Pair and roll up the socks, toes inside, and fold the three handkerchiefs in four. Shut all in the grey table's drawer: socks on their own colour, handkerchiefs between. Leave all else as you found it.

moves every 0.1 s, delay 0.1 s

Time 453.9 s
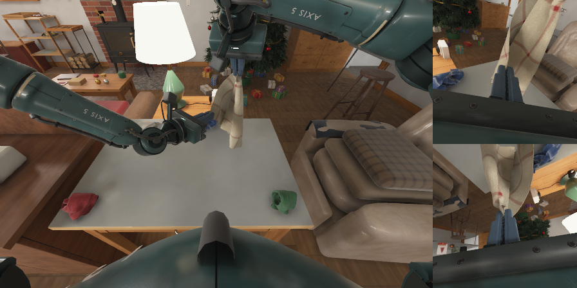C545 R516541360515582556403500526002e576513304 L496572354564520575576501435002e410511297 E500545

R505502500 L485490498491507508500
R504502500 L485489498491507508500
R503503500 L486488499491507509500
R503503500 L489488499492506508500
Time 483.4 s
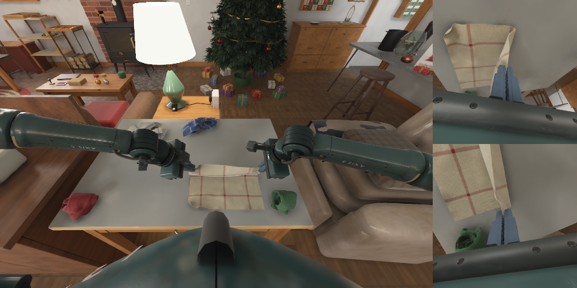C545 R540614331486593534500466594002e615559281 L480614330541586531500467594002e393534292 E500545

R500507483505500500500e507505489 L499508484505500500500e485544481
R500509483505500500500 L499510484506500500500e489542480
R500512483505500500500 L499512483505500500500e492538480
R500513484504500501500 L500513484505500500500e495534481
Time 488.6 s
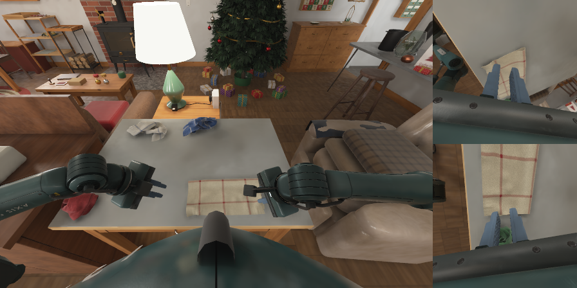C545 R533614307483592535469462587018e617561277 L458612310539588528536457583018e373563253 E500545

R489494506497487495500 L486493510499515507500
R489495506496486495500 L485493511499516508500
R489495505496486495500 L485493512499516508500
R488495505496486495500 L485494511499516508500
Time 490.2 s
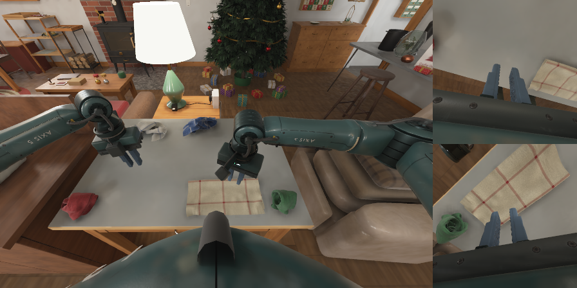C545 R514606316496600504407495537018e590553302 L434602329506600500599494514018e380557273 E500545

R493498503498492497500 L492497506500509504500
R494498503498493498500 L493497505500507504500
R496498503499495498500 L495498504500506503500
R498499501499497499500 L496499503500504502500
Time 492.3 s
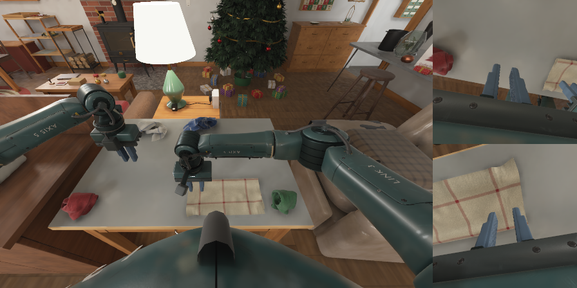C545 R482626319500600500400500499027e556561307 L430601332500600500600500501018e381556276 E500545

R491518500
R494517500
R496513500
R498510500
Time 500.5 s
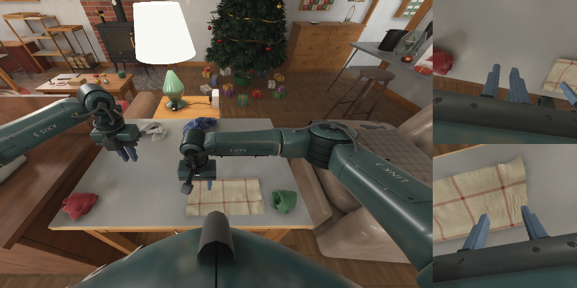C545 R488623319500600501400500498054e561559307 L430601331500600500600500501018e381556275 E500545

R531488500
R530489500
R527491500
R521493500
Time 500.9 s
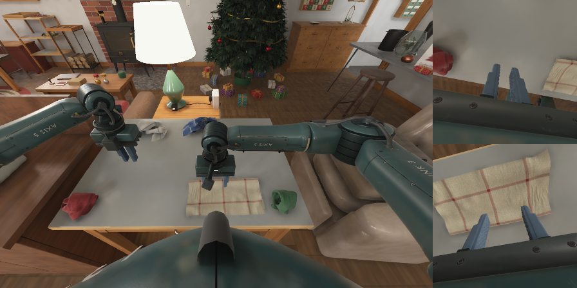C545 R501618319499600501400499498054e575556306 L430601331500600500600500501018e381556275 E500545

R515495500
R508497500
hold
hold
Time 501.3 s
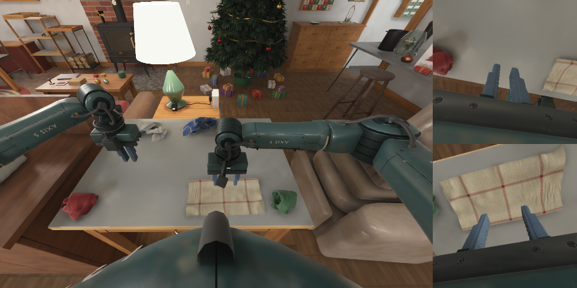C545 R508615319500600501400500498054e581554305 L430601331500600500600500501018e381556275 E500545

hold
R500508500
R500516500
R501523501
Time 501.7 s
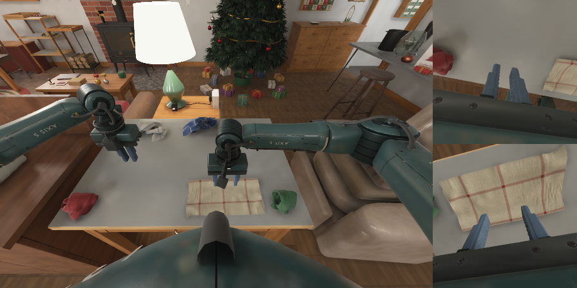C545 R508617319500600501400500498054e581554305 L430601332500600500600500501018e381556276 E500545

R501525501500499500500
R500526501
R500525501
R500522500
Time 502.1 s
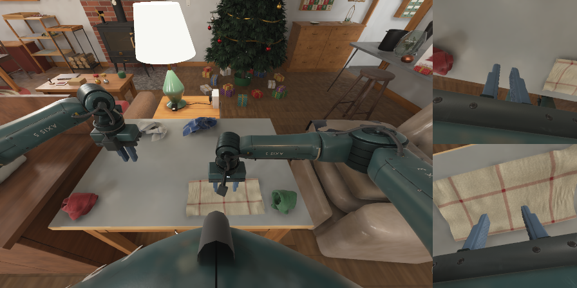C545 R508628319500600500400500497054e580559304 L430601331500600500600500501018e381556275 E500545

R500517500
R501513500
R500510500
R500507500
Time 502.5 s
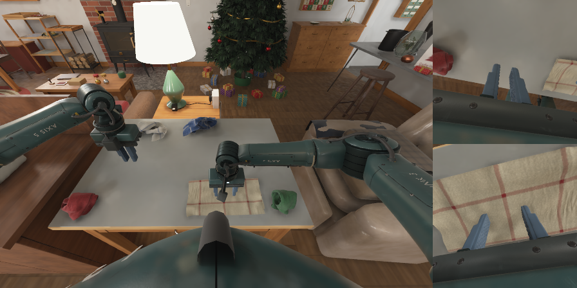C545 R508636320500600500400500497054e579564303 L430601331500600500600500501018e381556275 E500545

R500506500
R500505500
R500504500
hold
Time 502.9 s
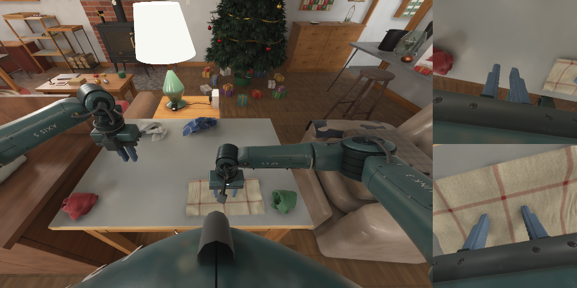C545 R508637320500600501400500497054e579565303 L430601332500600500600500501018e381556276 E500545

hold
R500502500500499500493
hold
hold
R500502500499500500493
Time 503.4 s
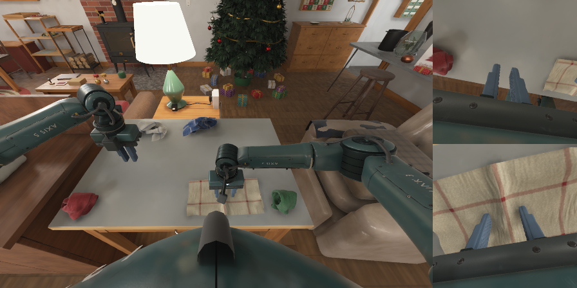C545 R508637320500600501400500497047e579564303 L430601332500600500600500501018e381556276 E500545

hold
R500502500500500500493
hold
R501502499500500500493
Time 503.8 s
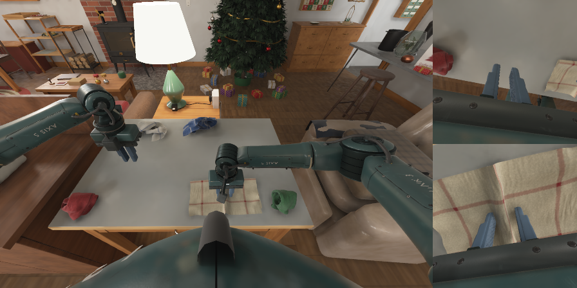C545 R508637320500600500400500497034e579564303 L430601332500600500600500501018e381556276 E500545

hold
R500502499500500500493
hold
R500502499500500500493
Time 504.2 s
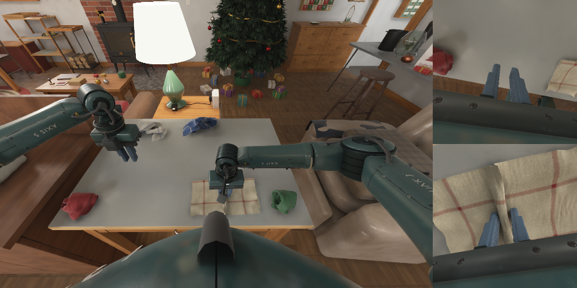C545 R508637320500600501400500497020e579564303 L430601332500600500600500501018e381556276 E500545

hold
R501502500499500500495
hold
R501502500500500500496
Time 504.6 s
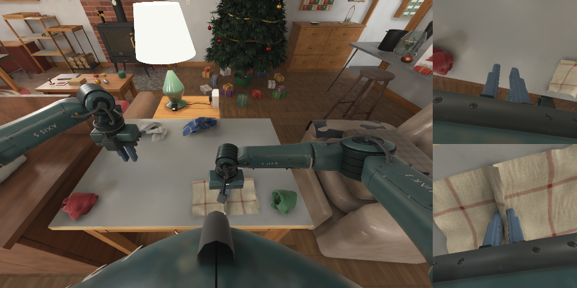C545 R508637320500600500400500497011e579564303 L430601332500600500600500501018e381556276 E500545

hold
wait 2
R501502500500500499497
hold
R501502500500500500497
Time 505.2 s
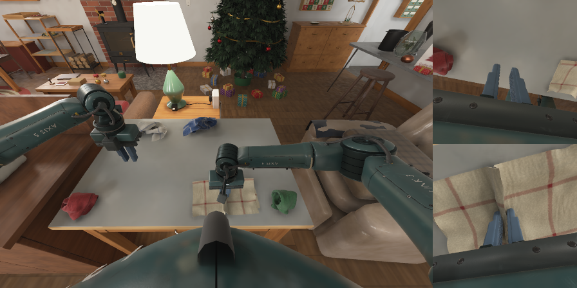C545 R508637320500600500400500497010e579564303 L430601332500600500600500501018e381556276 E500545

R501502500500500500497
R501502500500500500497
R501502500500500500497
R501501500500500500497
R501500500500500500497
R501500500500500499497
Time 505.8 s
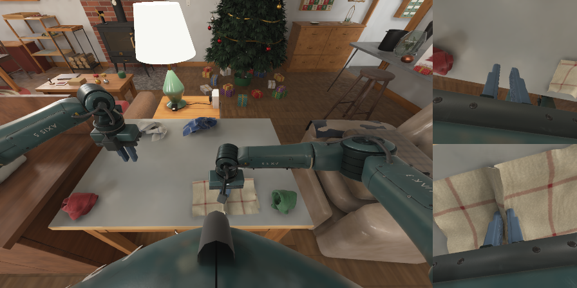C545 R508637320500600501400500497009e579564303 L430601332500600500600500501018e381556276 E500545

R500500500500500499497
hold
R500500500500500500497
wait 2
R500498500
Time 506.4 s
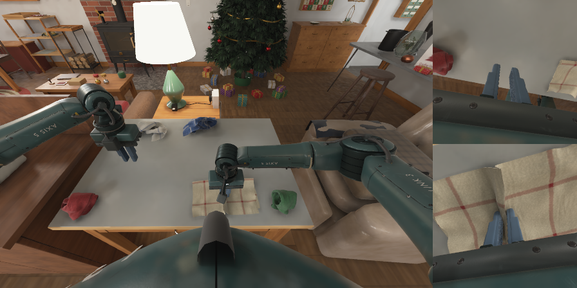C545 R508637320500600501400500497009e579564303 L430601332500600500600500501018e381556275 E500545

R500496500
R500494500500501500497
R500494500
R500492500
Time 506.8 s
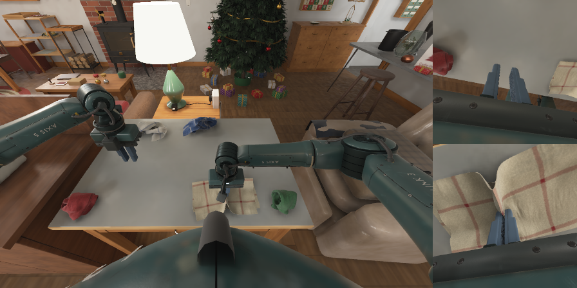C545 R508635320500600501400500497003e579563303 L430601331500600500600500501018e381556275 E500545

R500491500500499501497
R500489500
R500487500499500500500
R500485500499501499504
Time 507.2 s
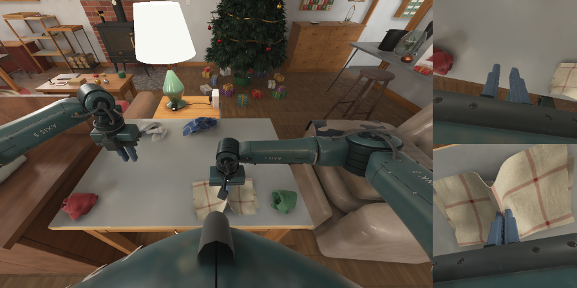C545 R508631320500600501400500496002e580562303 L430601331500600500600500501018e381556275 E500545

R500483500
R500480500
R500479501
R500479500
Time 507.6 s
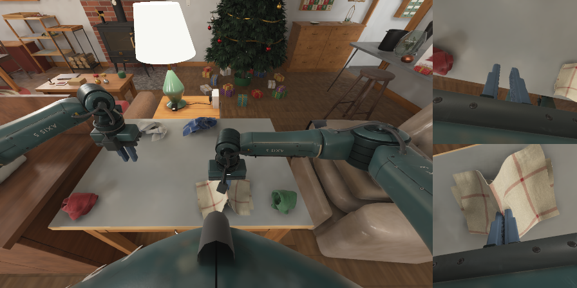C545 R508623320500600500400500497002e580558304 L430601331500600500600500501018e381556276 E500545

R500478500
R500479500
R500480500
R499482500
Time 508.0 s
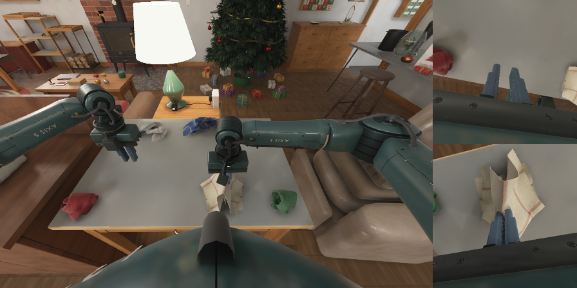C545 R508614320500600500400500497002e581553305 L430601331500600500600500501018e381556276 E500545

R500484501
R500488500
R500490500
hold
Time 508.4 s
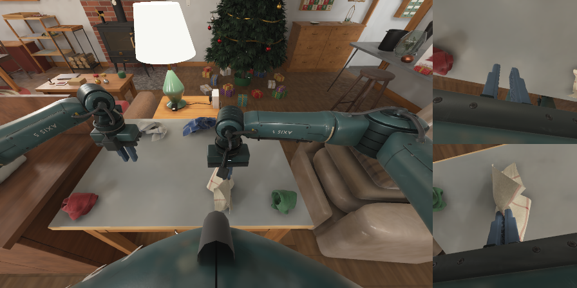C545 R508607320500600500400500497002e582550306 L430601331500600500600500501018e381556275 E500545

R500498500
hold
hold
hold
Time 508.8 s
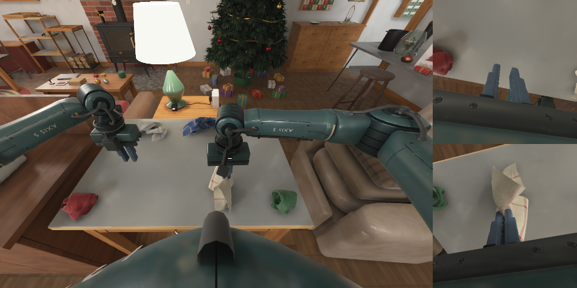C545 R508606320500600500400500497002e582549306 L430601331500600500600500501018e381556275 E500545

hold
hold
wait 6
R501501500500500501500
R506503500500500502500
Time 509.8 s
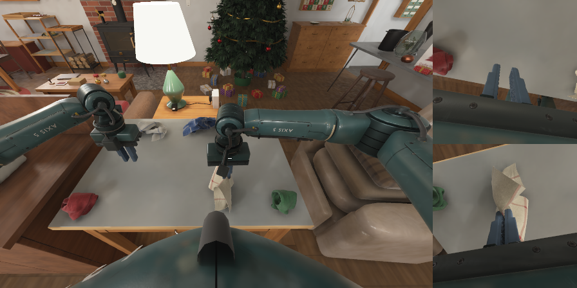C545 R508606320500600500400500497002e582549306 L430601331500600500600500501018e381556275 E500545

R512506500500500503500
R516508500500500504500
R519510500500500505500
R520511500500500505500
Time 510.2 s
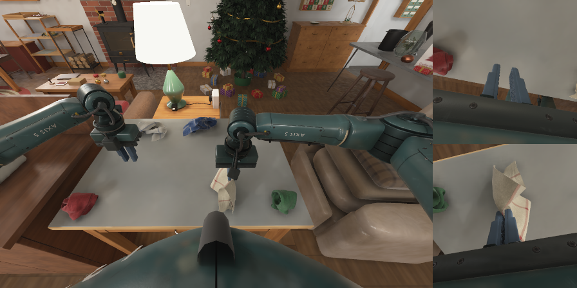C545 R513609320495600500400495497002e588551303 L430601331500600500600500501018e381556275 E500545

R519511500500500505500
R517511500500500505500
R516512500500500504500
R515514500500500504500
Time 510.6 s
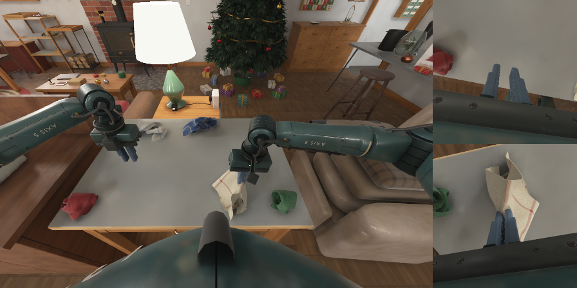C545 R521614320487599500401487497002e598554297 L430601331500600500600500501018e381556275 E500545

R515515500500500505500
R515514500500500505500
R514514499499500504500
R513514499499500504500
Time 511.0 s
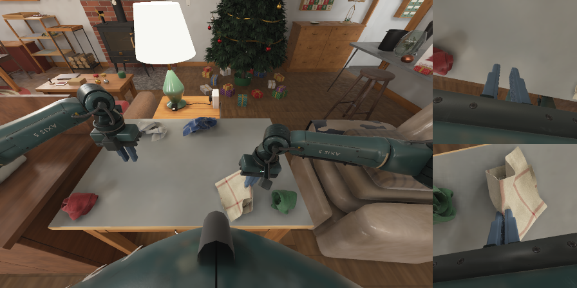C545 R528620320481598500402481497002e606556291 L430601331500600500600500501018e381556275 E500545

R513514500500500505500
R514513500500500505500
R514512500500500505500
R513512500500500506500
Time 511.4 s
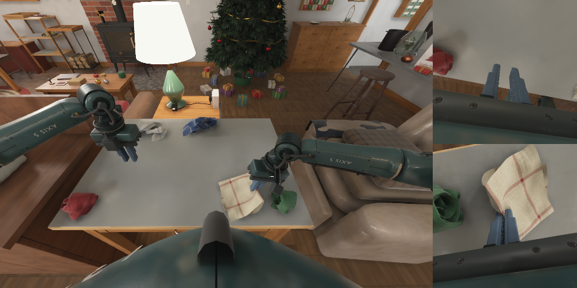C545 R534626320474596499404474497002e612558285 L430601331500600500600500501018e381556275 E500545

R512511500500500506500
R511510500500500504500
R509508500500500503500
R507507500
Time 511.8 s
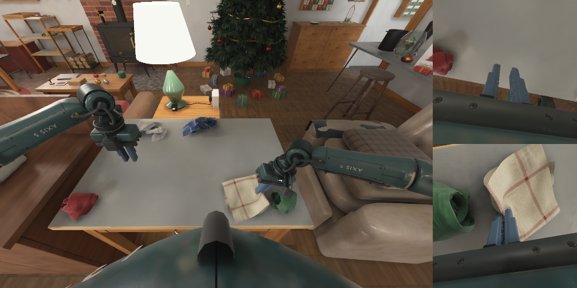C545 R539631320467594499406467497002e616560279 L430601331500600500600500501018e381556275 E500545

R506506500
R505506499
R504505500
R504503500
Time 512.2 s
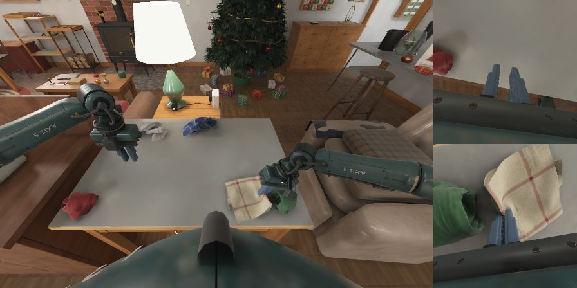C545 R541634320466594499406466497002e618560277 L430601331500600500600500501018e381556276 E500545

R503502500
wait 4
R500501500
R499498500500500499500 L501499501501501500522
R496492500500500497500 L502498502503503500500
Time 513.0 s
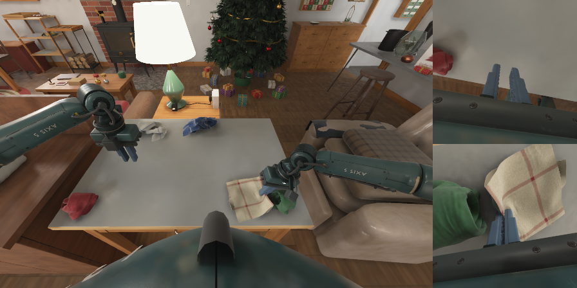C545 R542634320466594499406466497003e618560277 L430601332500600500600500501018e381556276 E500545

R492486500500500496500 L503497503505505500500
R490483500500500495500 L503497503505506500500
R489481501500500494500 L503497503506507500500
R489479500500500493500 L503496503507507499500
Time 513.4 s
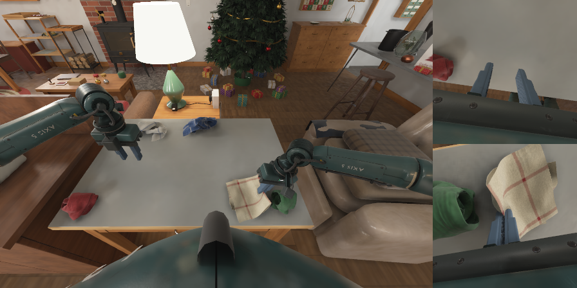C545 R539628320472596499404472497002e615558281 L432600333500600507600500493040e380555274 E500545

R488478500500500493500 L504496503507507499500
R488477500500500494500 L505496504507508499500
R487477501500501494500 L505496504508508498500
R487476503500502495500 L504495504509508498500
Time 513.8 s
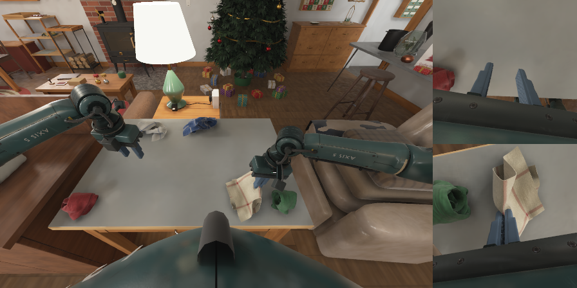C545 R535620320481598499402481497002e611556286 L433598334503599516598500483040e379555273 E500545

R486474505500504495500 L505495505509509498500
R485472507500507494500 L506495505508510497500
R485471509500509494500 L505495505509510497500
R485470512500511494500e477483519 L505495505509510497500
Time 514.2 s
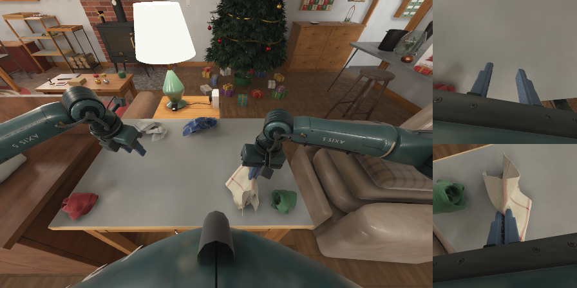C545 R528608321489599500401489503002e604551294 L435596336509596528595500470040e377554269 E500545

R485470512499512494500e477480518 L506494505509510496500
R485471513499512495500 L506494505509510495500
R486473513499513497500 L506494505509511495500
R488475513500513498500 L506494505509511495500
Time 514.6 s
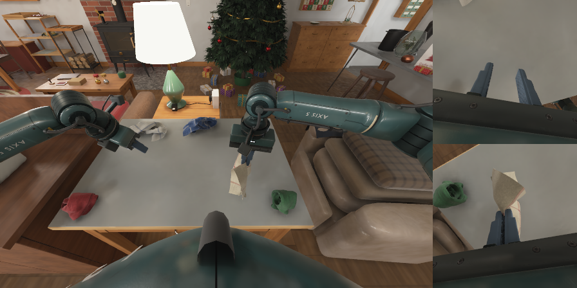C545 R522595326498600500402498520002e594544301 L438594338519590539590500455040e374553264 E500545

R490477513500513499500 L506494506509511494500
R491479512500513499500 L506494506509511494500
R491480513500513500500 L506495505509511494500
R491481513500514500500 L507495505508511493500
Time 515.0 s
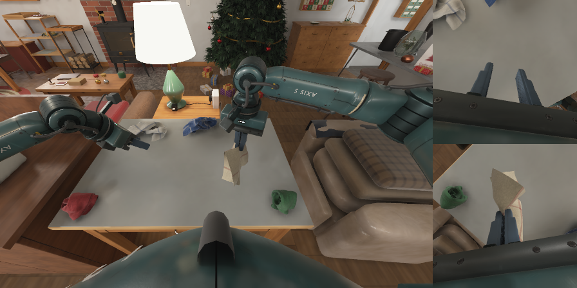C545 R517585332500600500408500540002e587538305 L441591341534582546581500441040e372553260 E500545

R492481514500515500500 L507494505508511492500
R492481515501516500500 L506494505508511492500
R492481515501516500500 L506494505507511493500
R492482515500517500500 L506494506507511492500
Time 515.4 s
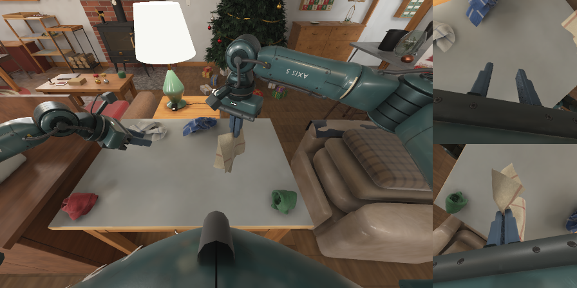C545 R513576339500600500421500561002e579533307 L444588343552571548568500427040e371553256 E500545

R493482516500517500500 L507495506507511492500
R494483516500517500500 L506495505506510492500
R494484515501516500500 L506494504505510492500
R494486514501516500500 L505494505505510492500
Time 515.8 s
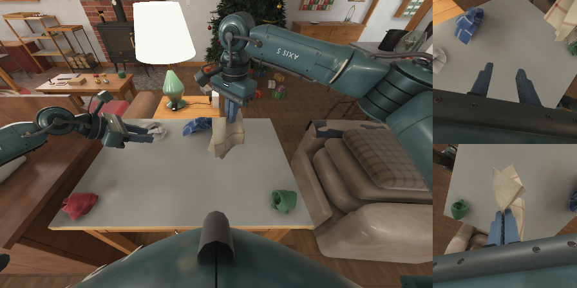C545 R510569344500600500437500578002e574529308 L446586345565560546557500418040e371554256 E500545

R494486514500515500500 L505495505505510492500
R495487513500514500500 L506496504505509492500
R495488512501513500500 L506496504504509492500
R496489511501512500500 L505496503503508493500
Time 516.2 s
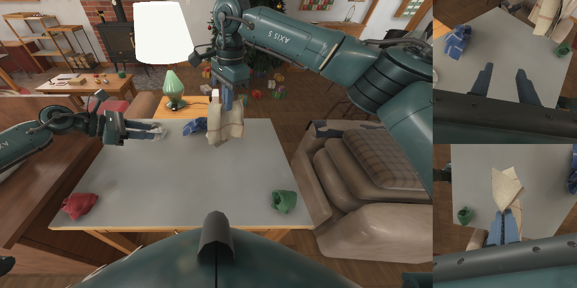C545 R508563350500600500456500590002e568526309 L449584347578548539545500411040e373559258 E500545

R496491510500511500500 L505495504503508493500
R497492508500509500500 L505496503503508493500
R497493507500507500500 L504497503502507494500
R497494506500506500500 L503497503502506494500
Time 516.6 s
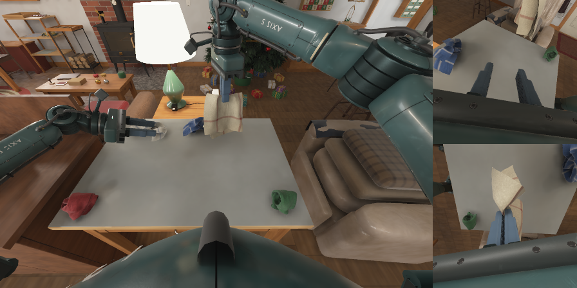C545 R506558355500600500473500596002e561522309 L451582349588537530532500405040e377565262 E500545

R497495505500505500500 L504497503502505495500
R498496505501505500500 L503498502501505495500
R498497504501504500500 L503497502501505496500
R499497503500503500500 L502497502501504497500
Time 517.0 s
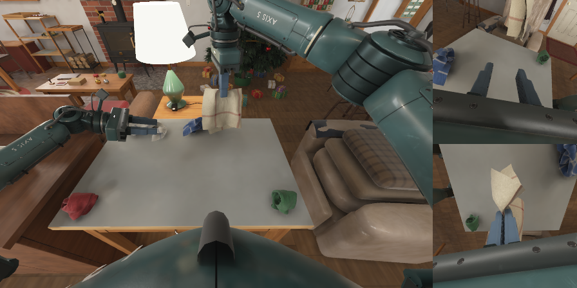C545 R505556357500600500480500598002e559521309 L452581350592530524525500403040e379568265 E500545

L502498502501502498500
R500499501 L501500501500501499500
L500500500
hold
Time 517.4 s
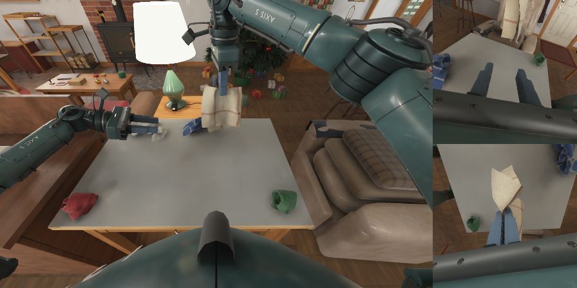C545 R505555358500600500482500598002e558521309 L453580351594526520521500402040e381569267 E500545

hold
hold
hold
hold
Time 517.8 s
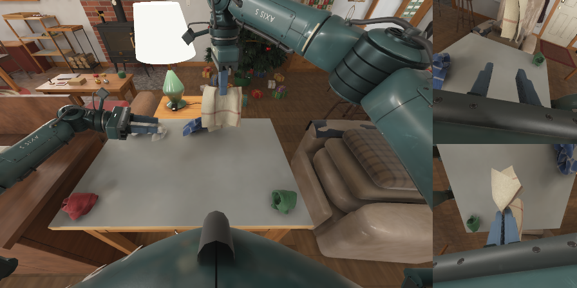C545 R505555358500600500482500598002e558521309 L453580350594527520521500402040e381569267 E500545

hold
hold
hold
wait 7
L508500500501502499482
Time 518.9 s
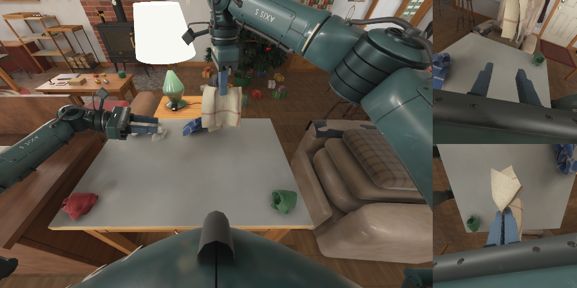C545 R505555358500600500482500598002e558521309 L453580350594527520521500402040e381569267 E500545

L516500499501503497500e506503507
R500500500 L522501499500505496500
L525500499500506496500
L528501499501506496500
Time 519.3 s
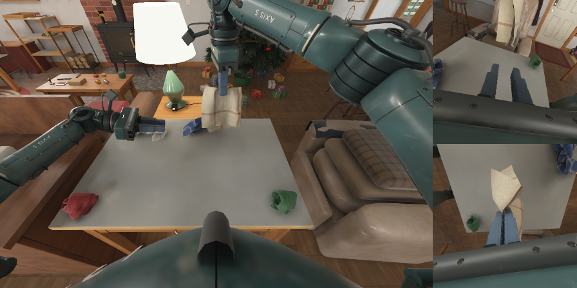C545 R504556358500600500482500598002e558521309 L461580350597522514514499401022e385572271 E500545

L528500500501506496500
L528500499500505496500
L528500499500505497500
L526501499500504498500
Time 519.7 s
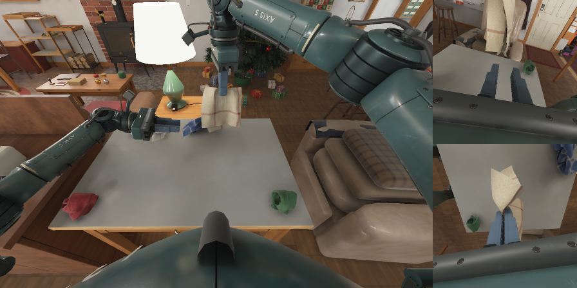C545 R504556358500600500482500598002e558521309 L472580350598516507507500400022e390575275 E500545

L523500500500502498500
L520500500
L519500500
L518501501
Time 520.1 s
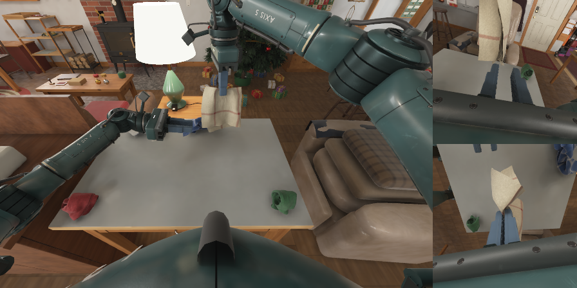C545 R504556358500600500482500598002e558521309 L483580350599514504504500400022e397578280 E500545

L517502500
L515502500
L514501500
L511501501
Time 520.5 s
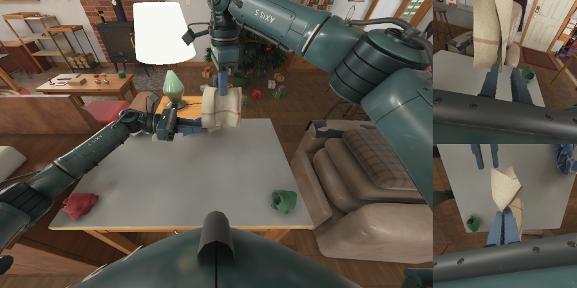C545 R504556358500600500482500598002e558521309 L489581350599514504504500400022e399579281 E500545

L508501500
L505501500
hold
hold
